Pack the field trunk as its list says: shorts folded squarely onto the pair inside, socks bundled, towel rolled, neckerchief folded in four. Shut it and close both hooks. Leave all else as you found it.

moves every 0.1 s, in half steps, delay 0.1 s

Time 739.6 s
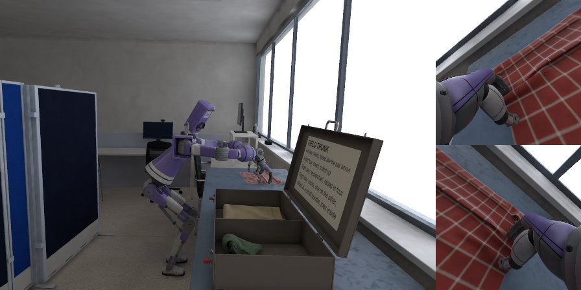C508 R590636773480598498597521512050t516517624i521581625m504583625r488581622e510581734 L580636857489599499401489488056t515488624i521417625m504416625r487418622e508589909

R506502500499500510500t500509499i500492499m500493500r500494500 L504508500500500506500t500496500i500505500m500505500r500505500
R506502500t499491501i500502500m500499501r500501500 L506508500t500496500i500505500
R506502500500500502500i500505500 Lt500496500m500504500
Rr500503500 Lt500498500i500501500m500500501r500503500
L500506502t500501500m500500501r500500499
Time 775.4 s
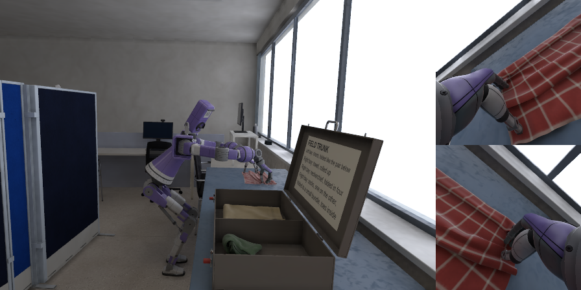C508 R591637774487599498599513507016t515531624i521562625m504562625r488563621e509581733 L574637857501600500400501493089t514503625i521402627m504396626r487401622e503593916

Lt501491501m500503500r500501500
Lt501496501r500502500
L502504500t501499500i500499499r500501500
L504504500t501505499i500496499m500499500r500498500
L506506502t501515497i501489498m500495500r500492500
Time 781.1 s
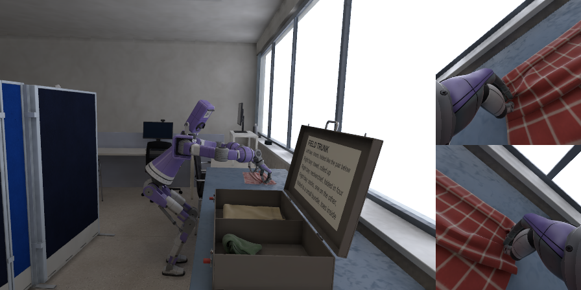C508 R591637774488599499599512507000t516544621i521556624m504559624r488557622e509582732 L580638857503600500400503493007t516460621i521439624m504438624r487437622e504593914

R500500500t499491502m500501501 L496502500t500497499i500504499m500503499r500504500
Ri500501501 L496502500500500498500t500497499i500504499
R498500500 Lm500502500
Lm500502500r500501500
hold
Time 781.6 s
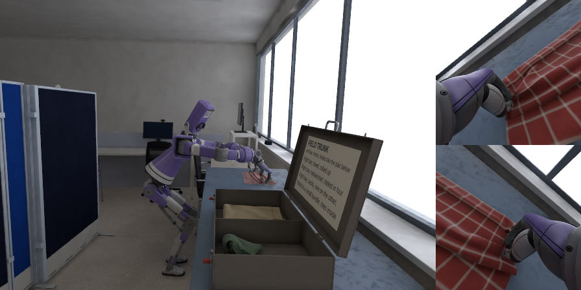C508 R590637774488599499599512507010t515534624i521559625m504560625r488559622e508582732 L579638857505600500400505493001t516458621i521442624m504441624r487442622e504593914

Lt500497500i500503500m500502500r500501500
R500502500500500498500i500502500m500501500r500501500 Lr500501500
R498502500501500492500 L500502500500500504500t501496499m500502500r500502500
R496504500501500488500r500501500 Li500503499m500503499r500502500
R496504498501500486500 L500502500500498504500t500499500i500502500m500502500r500502500
R496504500501500484500 Lt500502501i500501500m500501500e502492500
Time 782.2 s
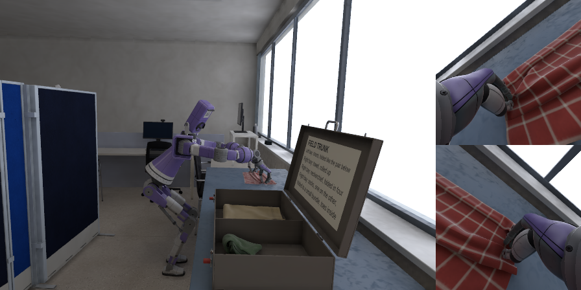C508 R590637774493600500600507507011t515534624i521560625m504560625r488560622e507582730 L579637857503600500400503493000t516458621i521443624m504442624r487444622e504593914

Ri500501501 Lt499503501i500499500
L500504500t500503501i500499500r500501500
Rt501499501 Lt499504502
Rt500503500i500496500m500495500r500495500 Lt500500501i500501500m500501500
Rt500504500i500494500 Lt500495499i500504499m500502500
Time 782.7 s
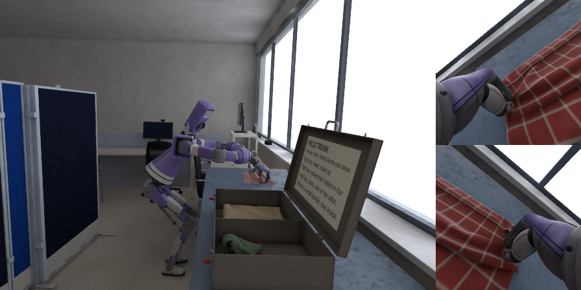C508 R590637774500600500600500507011t515534624i521560626m504560625r488560622e505583727 L579637857502600500400502492002t516459623i521442624m504443624r488446622e504592914

Rt500505500m500495500r500495500 Lt501492497i500506498m500503499
Rt500504500i500494500m500495500r500495500 Lt501492497m500503499r500501500
Rt500504500i500494499m500495500r500495500 Li500505499m500503499
Rt500505500i500493499m500495500r500495500
Rt500506500i500493498m500495500r500495500 Lm500503499
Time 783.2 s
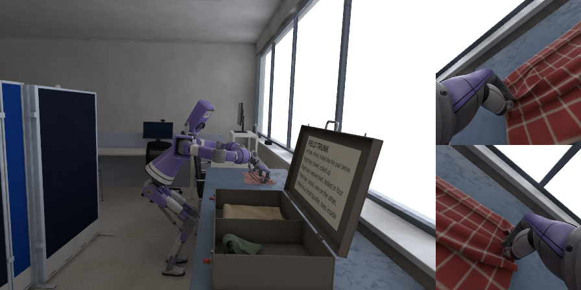C508 R590637774500600500600500507000t515538625i521553626m504552626r488552622e505583727 L579637857502600500400502492000t516458622i521444624m504445624r488447622e504592914

Rt500502499m500494499r500496500 Lt501492497i499505498r500501500
Rt501509497m500497498 Li499506498m500503499
Rt502515495i498490497m500496498
Rt502520493i498489495m500496497
hold
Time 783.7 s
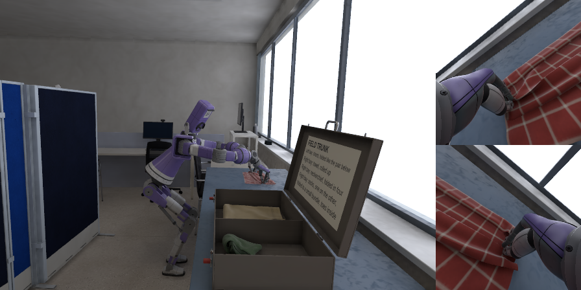C508 R590637774500600500600500507000t514539625i522551626m504550626r488547622e505583727 L579637857502600500400502492000t515458622i521444624m504445624r488448622e504592914

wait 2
R500504498
L500502500
R502500498 L500498500
R502492498 L500490500
R500482498i499492497 L500482502
R500474500 L502474502
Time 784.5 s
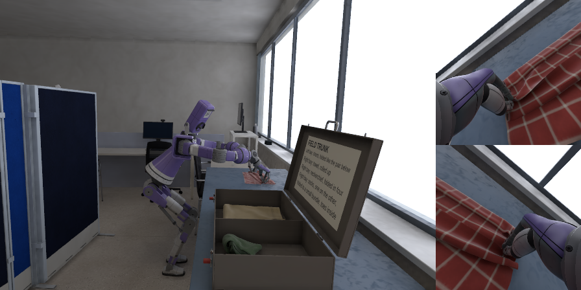C508 R590636774500600500600500507000t513540625i521548625m503550625r488547622e505583727 L579637857502600500400502492000t515458622i521444625m504446624r488448622e505592914

R500470500 L502470500m500501500r500501500
R500474500 L500472498
R500482500 L498482500
R500490500
hold
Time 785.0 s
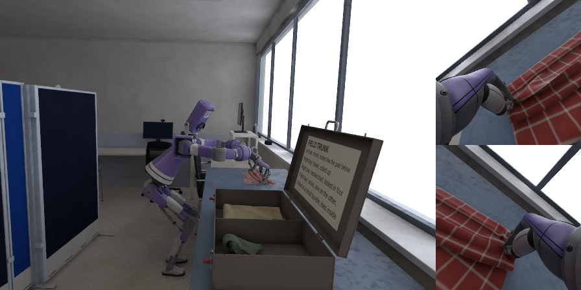C508 R590630774500600500600500507000t512542624i521546624m503551625r488547622e505580727 L579630857502600500400502492000t515457622i521444625m504448624r488449622e505589914

hold
hold
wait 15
R500494500 L500492500
R498486500500498498500 L500484500
R498474502e496484496 L500474500
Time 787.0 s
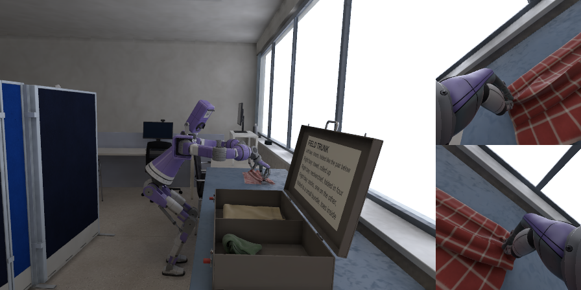C508 R590629774500600500600500507000t512542624i521546624m503551626r488547622e505580727 L579629857502600500400502492000t515457622i521444625m504448624r488449622e505589914

R496468502500498498500e494480494 L500468500500498498500
R496462502500498498500 L500462502
R494460502500496498500 L500458502500498500500
R494456502 L500456502500498500500
R494456500500498498500 L498456500500496500500
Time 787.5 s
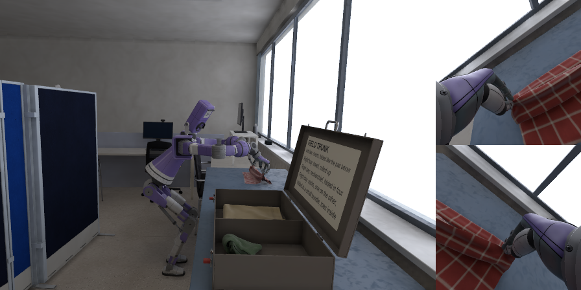C508 R589620774502600500599498510000t512542624i521546624m503551626r488547622e504576725 L579620858503600500400503491000t515457622i521444625m504448624r488449622e506585914

R492456499500498496500 L498456500500498498500e502474500
R490458499500498496500 L496458500500500496500
R488458499500500496500 L494456500500500496500
R488458499500502494500 L494458500500502494500
R486458497501502492500 L494458498500502494500
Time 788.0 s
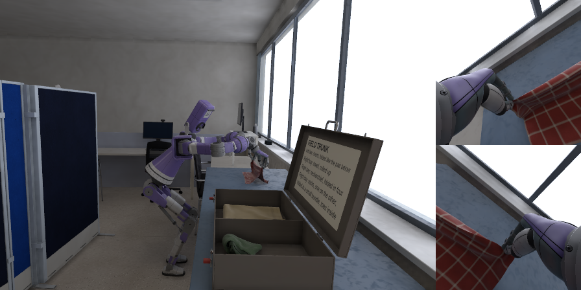C508 R586608774506600501599494510000t512542624i521546624m503551626r488547622e502572723 L578608858506600500401506490000t515457622i521444625m504448624r488449622e506580914

R486460497500502494500e489482489 L492460497500502494500
R486460497500504494500e487476489 L492458497500504494500
R484460497500504494500e485482487 L490460499500504494500
R480460497500502494500 L488458497500502494500
R478462498500502494500 L484462497502502494500
